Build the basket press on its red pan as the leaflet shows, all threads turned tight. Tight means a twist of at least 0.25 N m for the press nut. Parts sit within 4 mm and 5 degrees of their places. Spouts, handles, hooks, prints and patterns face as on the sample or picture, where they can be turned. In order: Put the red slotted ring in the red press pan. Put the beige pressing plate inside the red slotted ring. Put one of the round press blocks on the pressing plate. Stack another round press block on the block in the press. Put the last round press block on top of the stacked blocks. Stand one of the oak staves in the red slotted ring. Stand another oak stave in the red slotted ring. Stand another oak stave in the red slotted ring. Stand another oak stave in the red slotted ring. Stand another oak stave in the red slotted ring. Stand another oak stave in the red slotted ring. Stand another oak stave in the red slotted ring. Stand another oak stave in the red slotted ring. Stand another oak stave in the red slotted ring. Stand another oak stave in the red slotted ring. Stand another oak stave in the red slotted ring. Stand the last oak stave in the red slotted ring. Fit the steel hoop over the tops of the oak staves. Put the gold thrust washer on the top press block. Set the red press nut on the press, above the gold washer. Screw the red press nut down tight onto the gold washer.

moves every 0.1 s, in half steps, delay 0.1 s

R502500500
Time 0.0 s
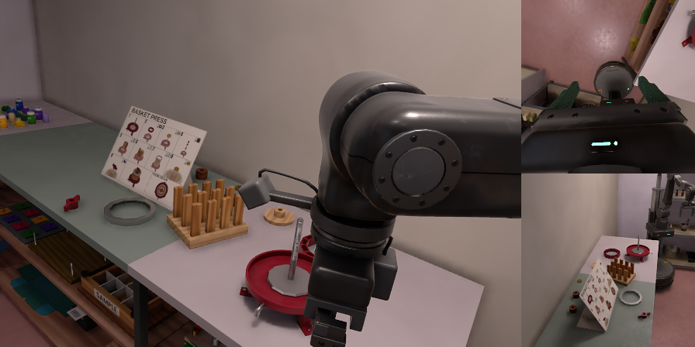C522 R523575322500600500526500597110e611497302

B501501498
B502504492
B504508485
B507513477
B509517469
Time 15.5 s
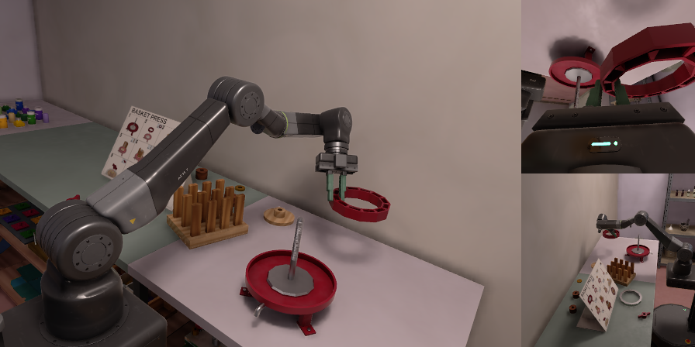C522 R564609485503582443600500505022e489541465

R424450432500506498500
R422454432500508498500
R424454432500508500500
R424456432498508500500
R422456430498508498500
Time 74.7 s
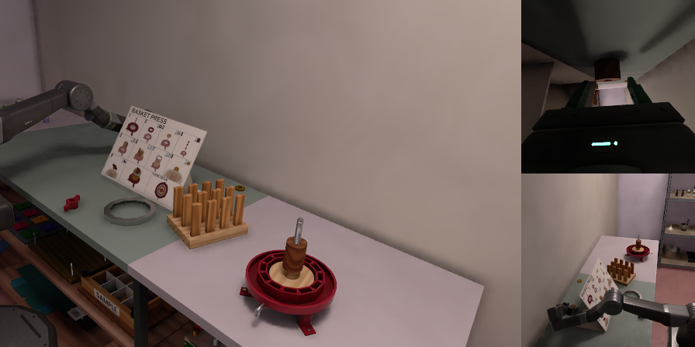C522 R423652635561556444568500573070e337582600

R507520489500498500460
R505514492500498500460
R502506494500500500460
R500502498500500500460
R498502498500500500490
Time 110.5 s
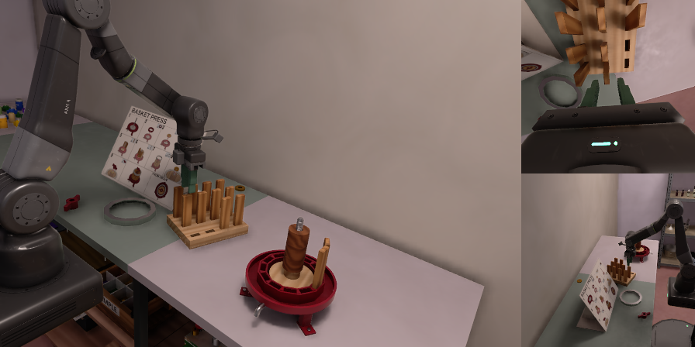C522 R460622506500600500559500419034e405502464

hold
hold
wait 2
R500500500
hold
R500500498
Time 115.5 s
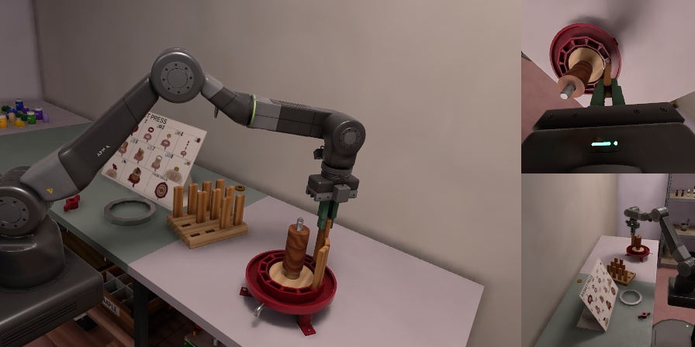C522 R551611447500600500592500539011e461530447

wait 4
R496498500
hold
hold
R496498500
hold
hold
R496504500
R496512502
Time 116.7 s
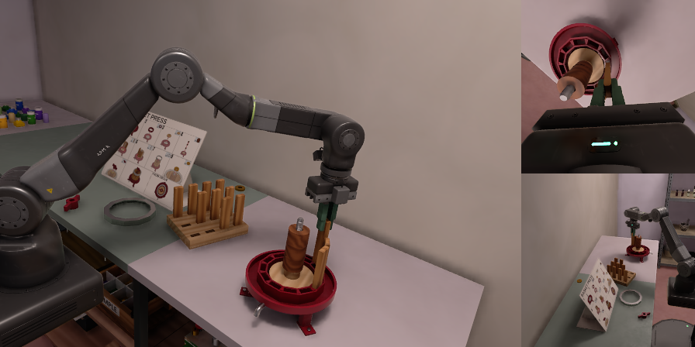C522 R551611447500600500592500538011e460530447

R496520502
R498522500
R498526498
R496528500
R496524500
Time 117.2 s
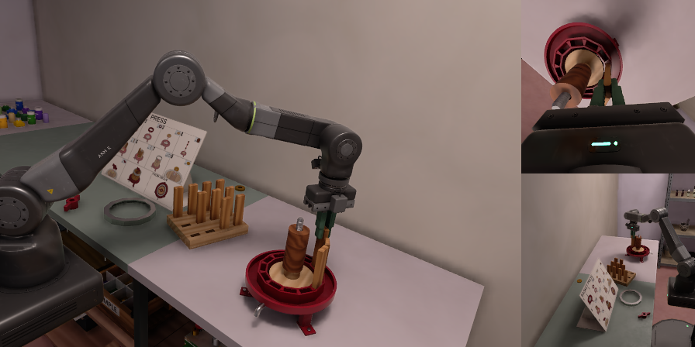C522 R550618448500600500592500538011e462531448

R496516500498500500500
hold
hold
R496500498
hold
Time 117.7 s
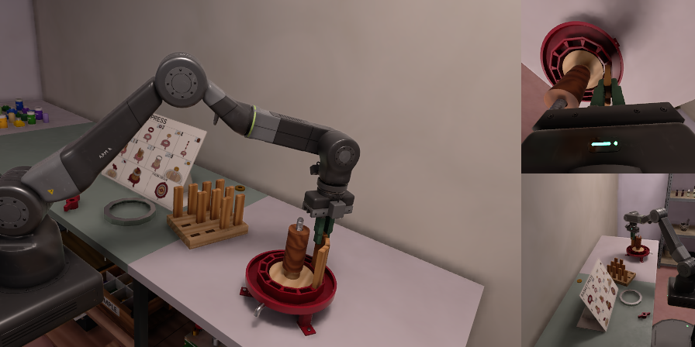C522 R550621448500600499592500538011e462532448

R498500498500500500523
hold
hold
hold
R496496500
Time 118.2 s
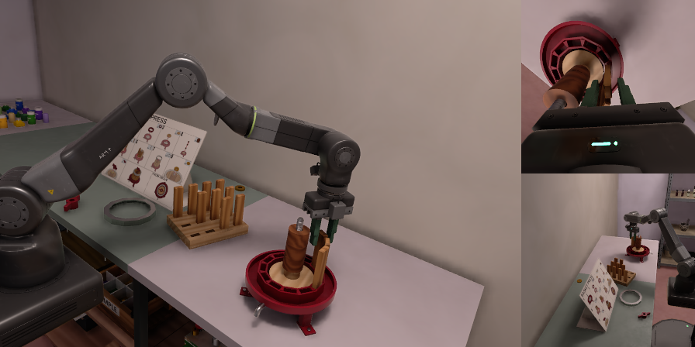C522 R550621448500600500592500538034e463532448

R496486500
R496474500
R498460500
R496452502
R489448509500506500500
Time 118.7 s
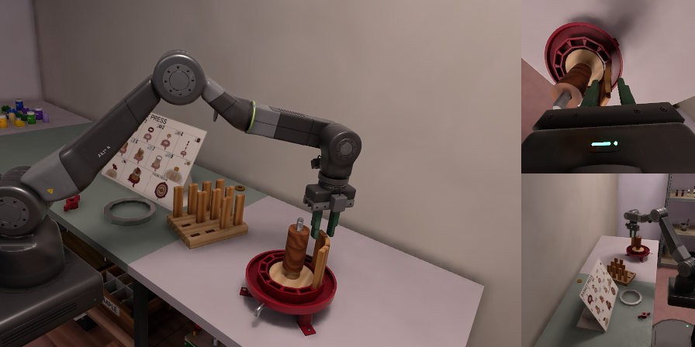C522 R550615448500600500592500538034e461531448

R477448518500516500500
R463458533500524500500
R450476546500530500500
R442492555500536500500
R440502557500538500500
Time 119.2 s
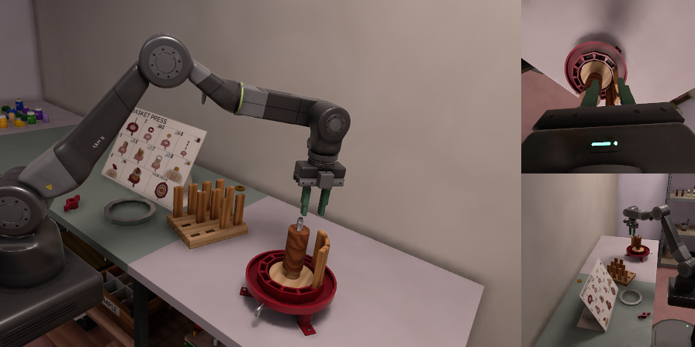C522 R542606456500600500598500520034e454524450

R438510557500536500500
R440514557500536500500
R440514557502538500500
R440514557502538500500
R438516557500536500500
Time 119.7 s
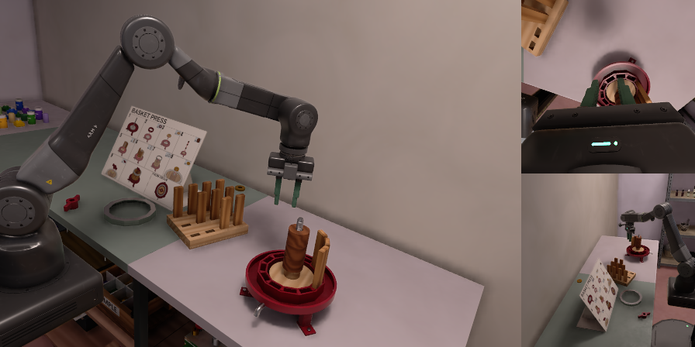C522 R527609471500600500599500485034e443516456

R438516557500536502500
R440514557500536502500
R440514557500538500500
R438514557500538500500
R438516557502536500500
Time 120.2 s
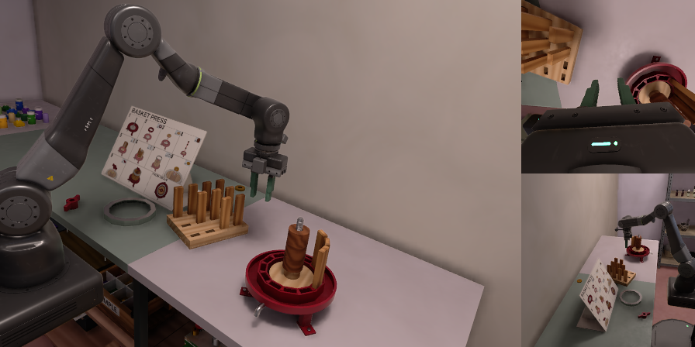C522 R513613485500600499590500456034e434512461

R440514557502536500500
R440516555500536500500
R442516555500536500500
R446516550500534500500
R451518544502526500500
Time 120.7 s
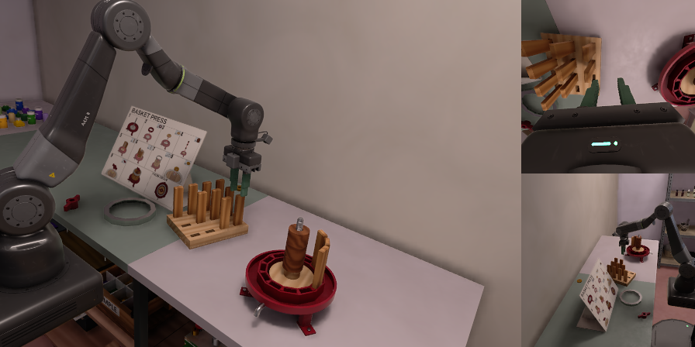C522 R496619502500600500568500427034e426510467

R459520537502518500500
R474518526500510500500
R485514513
hold
R496500498
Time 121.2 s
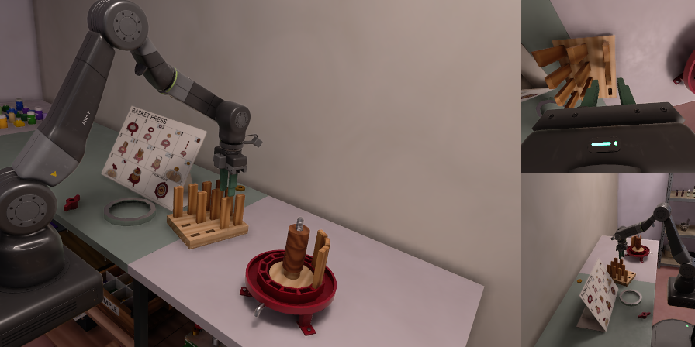C522 R489623509500600500559500419034e423510471

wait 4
R500500498
hold
hold
hold
R500506498502502500500
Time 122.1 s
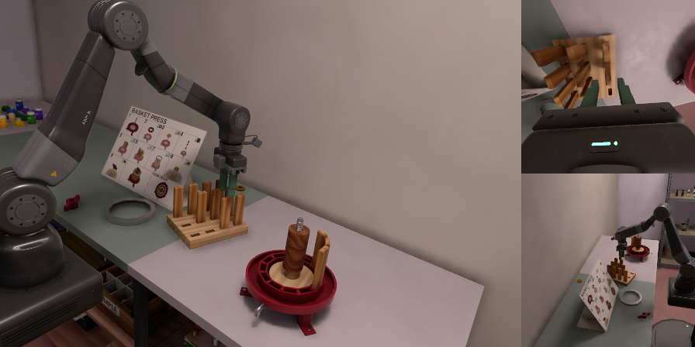C522 R489623509500600500559500419034e423510471

R500516498
R500528498
R498534500
R498532500
R498526498500500500466
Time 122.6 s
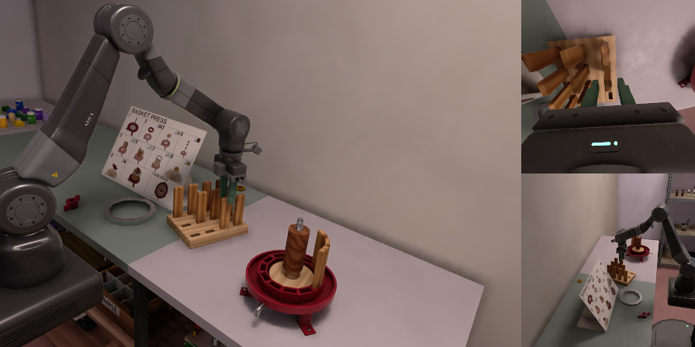C522 R489630509500600501558501419034e426512473

R498520498
R498514498
hold
hold
hold
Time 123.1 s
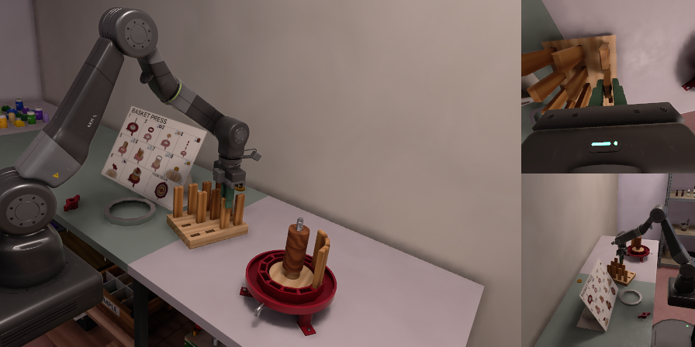C522 R489634509500600501558501419011e428514475

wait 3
R498488500
R498474500
R500462498
R502456496500502500500
R511454487500508500500
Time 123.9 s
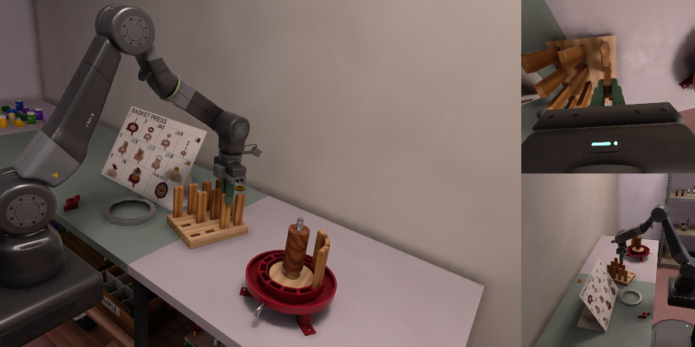C522 R489629509500600501558501419011e426512473

R522456476500516500500
R537464461500526500500
R548472452500534500500
R554478448500538500500
R554482446498538500500
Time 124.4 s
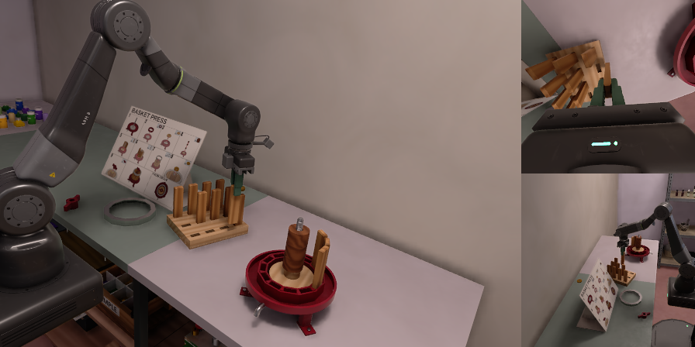C522 R497619501500600501543501410011e426510467

R554484444498538498500
R554486444500538498500
R554486446500538500500
R554486446500540500500
R554486446500538498500
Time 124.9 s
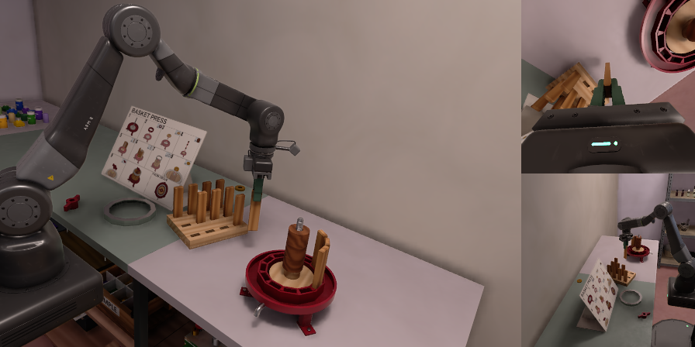C522 R512616487500600500509500400011e434513462

R554486444500538498500
R554486446500538500500
R554488446500538500500
R554486446500538500500
R552486446500538498500
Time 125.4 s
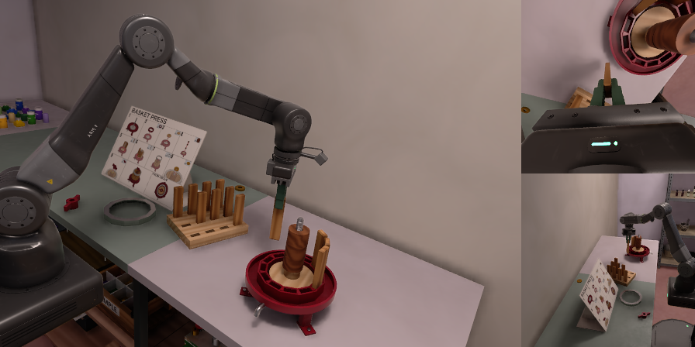C522 R527613472500600501473501404011e443517457

R552488448500538498500
R550490448500534500500
R544494452500528500500
R539498461498522500500
R526502474498512498500
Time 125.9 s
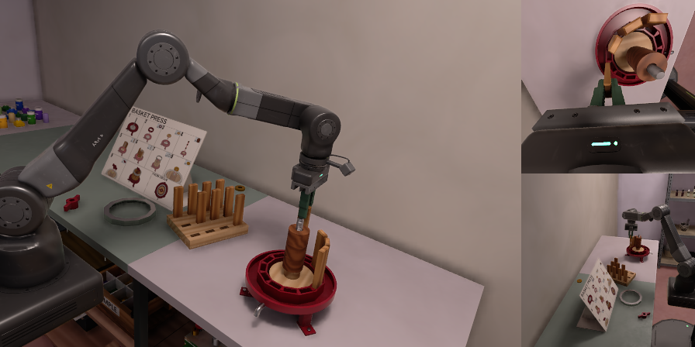C522 R541610458500600501444501417011e453523452

R515506485500504498500
R503504492
hold
R496498500500500500500
hold
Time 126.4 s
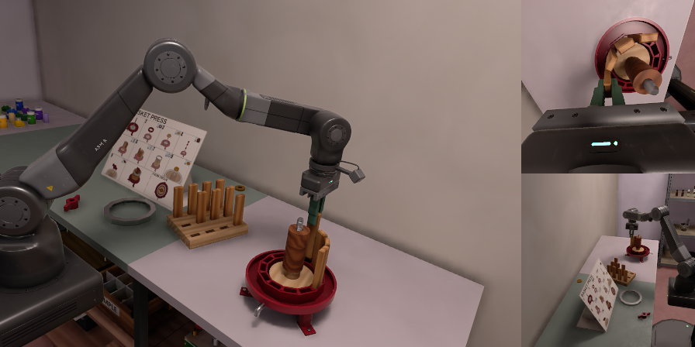C522 R545611454501600500439501421011e456526450

R498500500
R496506500
R496514500500500502500
R496518500
R496520500
R496524500
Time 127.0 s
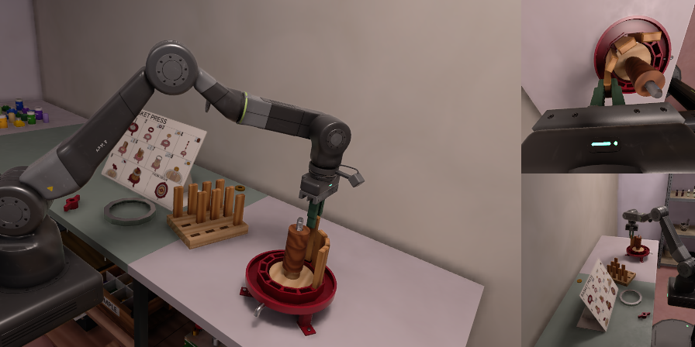C522 R545614455499600500439500421011e457527451

R498528500
R498526500
R496518500
R496508500
hold
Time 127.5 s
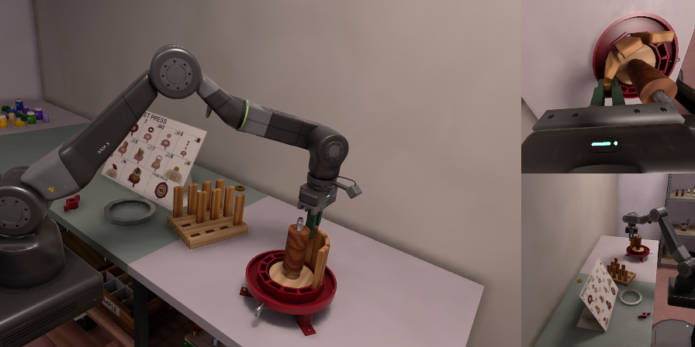C522 R545621455499600500439500421011e459529451

hold
R498500500500500500523
hold
hold
hold
hold
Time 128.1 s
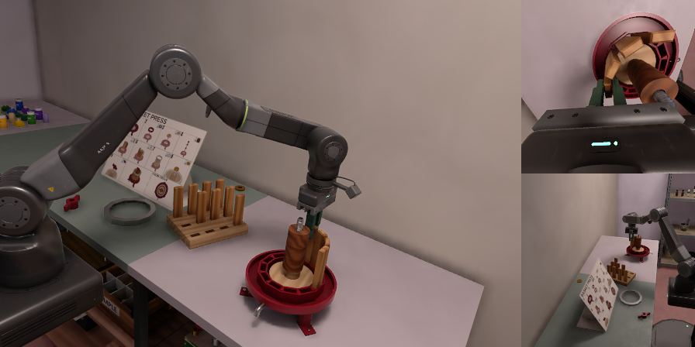C522 R545621455500600500439500421026e459529451

hold
hold
R498486498
R498472498
R496458500
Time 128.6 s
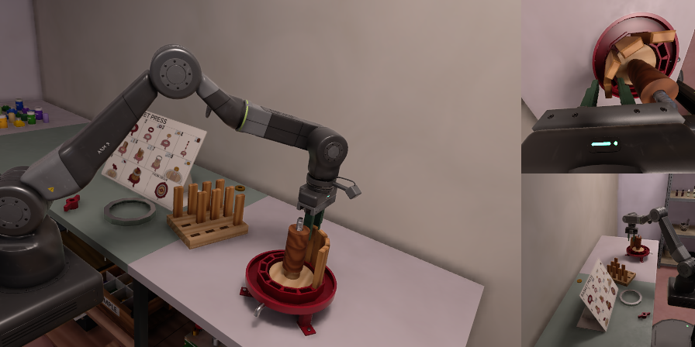C522 R545621455500600500439500421034e458529451

R492454505
R477458516500492500500
R458466529500484500500
R437482545500474500500
R426494556500466500500
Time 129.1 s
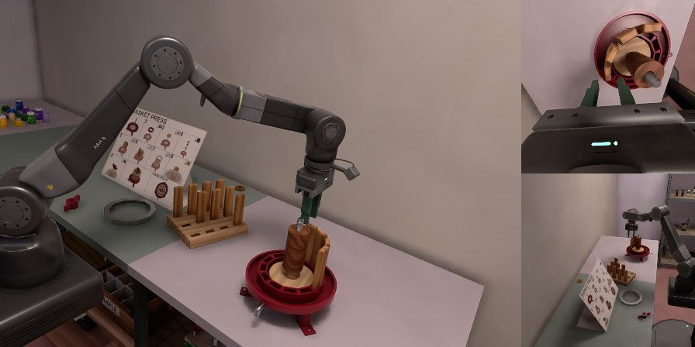C522 R541611458500600500444500417034e453523452

R423502560500462500500
R423506560500462500500
R422510558500462500500
R420512559500462500500
R421512561500462500500
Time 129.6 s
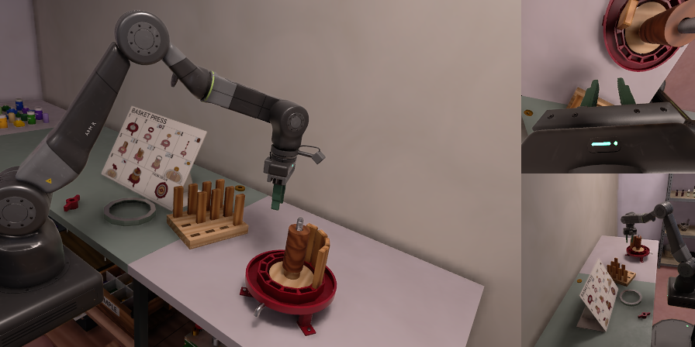C522 R521612473500600500474500403034e439514457

R423510560500462500500
R422510558500462502500
R422510558500462502500
R422510558500460500500
R422512558502460500500
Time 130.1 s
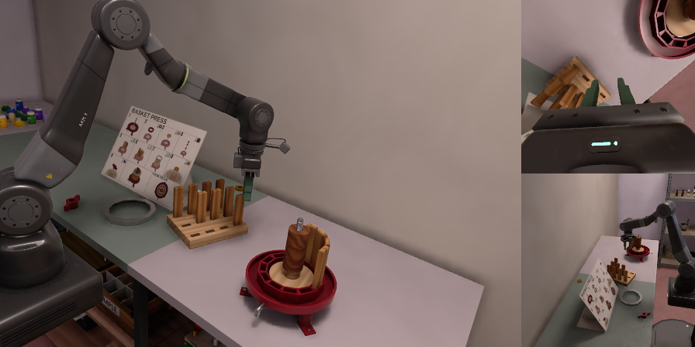C522 R501615489500600499509499400034e427509462

R423512560502462500500
R422512558500462500500
R424510558500462500500
R428512554500466502500
R438516547500472502500
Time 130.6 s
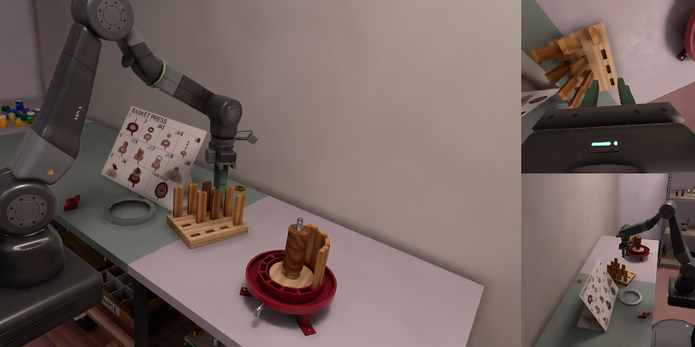C522 R481619505501600499544499410034e416506467

R449518538500480500500
R464516525502490500500
R479512514
R492508503
hold
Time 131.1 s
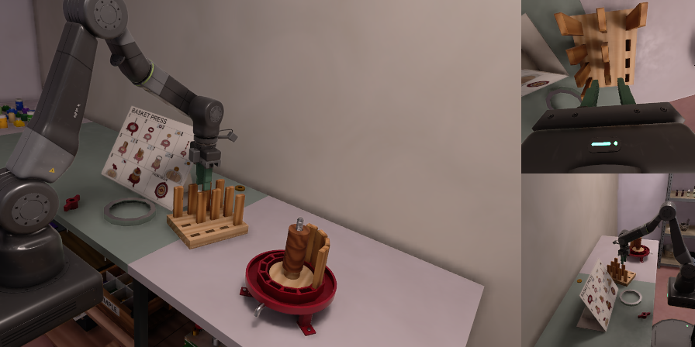C522 R470623514500600500557500418034e412506471

hold
hold
R498506498500498500500
R500516498
R500528498
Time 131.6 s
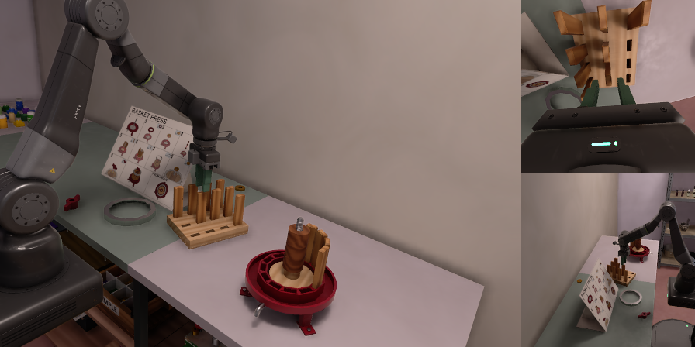C522 R469625514500600500558500418034e413506471

R500534498
R498532498
R498526498500500500466
R498518498
R498514498
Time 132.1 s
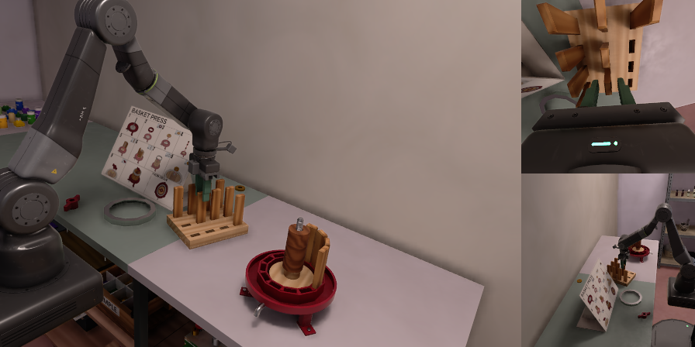C522 R470632514500600500558500419034e416509475

hold
hold
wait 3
R500490498
R500476498
R500462498
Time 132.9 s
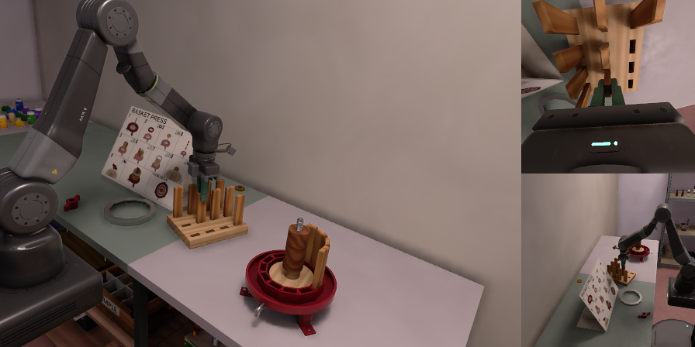C522 R470633514500600500558500419011e416509475

R502454496
R517450483500506500500
R537452467500512500500
R562460447500520500500
R577468434500526500500
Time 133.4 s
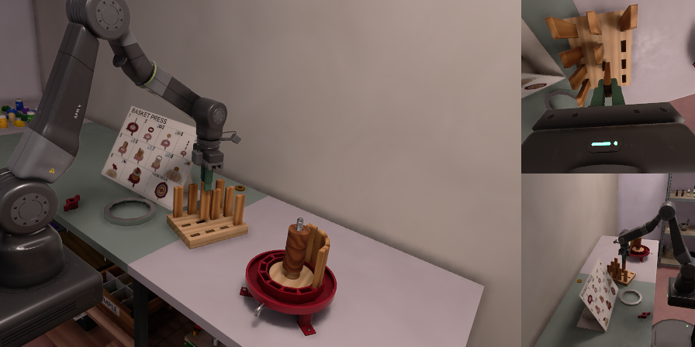C522 R474622511500600500554500416011e414506469

R584476427500530500500
R584480425500530500500
R584482425500528500500
R586482427498528498500
R586482427498530498500
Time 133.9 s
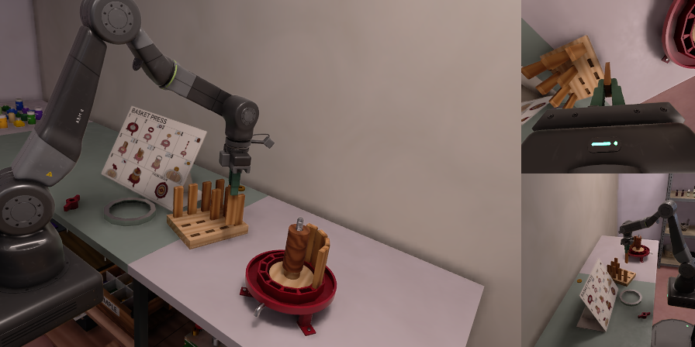C522 R493616494499600501534501406011e424507462

R584484427500530498500
R582482425500528500500
R584482425500528500500
R582484427500528498500
R579486432500528498500
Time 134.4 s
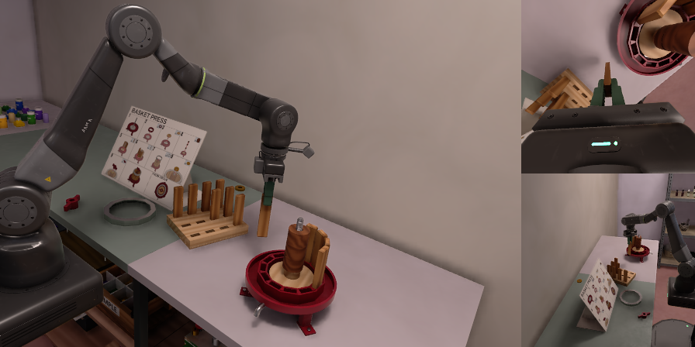C522 R519611473499600500505500400011e437513456

R566490443498522498500
R552496454498514500500
R534502469500508500500
R519508482
R506506494500500498500
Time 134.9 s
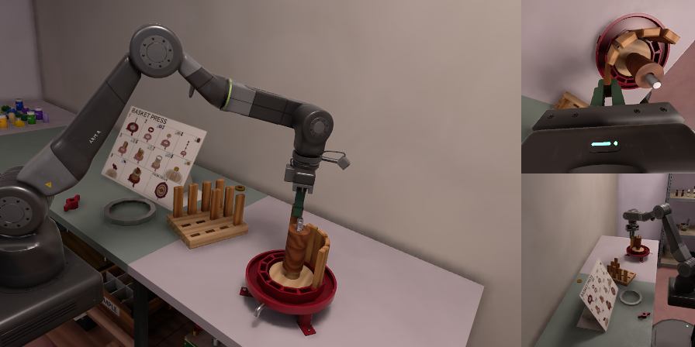C522 R536610459499600500488500401011e449520452

hold
R496498500
hold
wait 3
R496496500
hold
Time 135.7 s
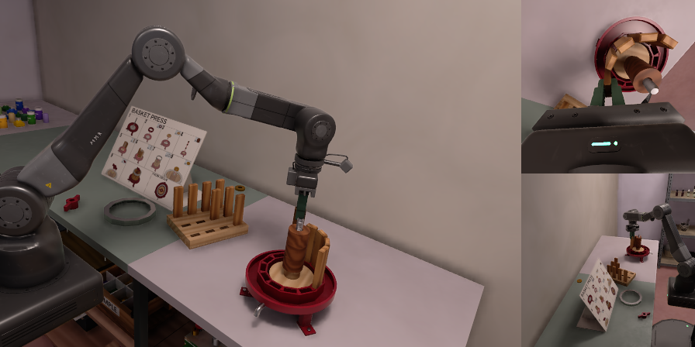C522 R537611458500600500488500401011e450521451

hold
hold
R498506500
R498514500500502500500
R496520500
R496522500
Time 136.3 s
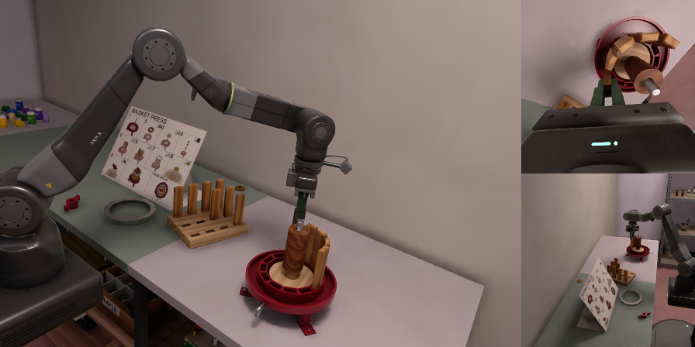C522 R537612458499600500487500401011e450521452

R496526498500500498500
R496530500
R498524500
R498518500
hold
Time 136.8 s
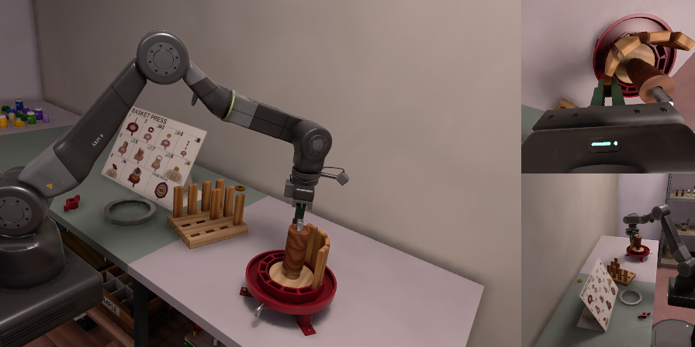C522 R537620458500600500487500401011e452523452

hold
R496502498500500500523
hold
hold
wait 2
R498498500
